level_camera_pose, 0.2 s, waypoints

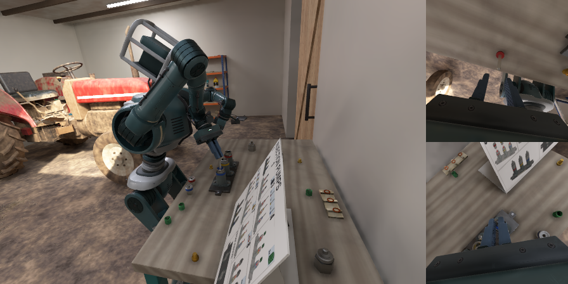R -8 350 765, 38 82 -43, -76 0 -65, 8. L -18 402 1139, -41 91 6, -17 -1 -99, 35. Base. Camera 495, -3 35 93, 100 9 0
R498587441538582457424500435008 L495601535459591506483499401035 B500500500

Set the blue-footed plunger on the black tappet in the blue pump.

R498588441538582457424500435005
